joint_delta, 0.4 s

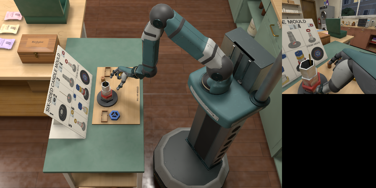R joints 52 49 131 -54 56, 396 -372 122, 66 -4 -75, -6 -100 0, 49, tips 15 3 124, 15 90 125, 6 43 74. Torso joints 815. Base. Camera 788 530 1418, -30 -48 -82, -86 51 2

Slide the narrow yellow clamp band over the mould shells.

R589528460547394495t500504500i500497500m500500501
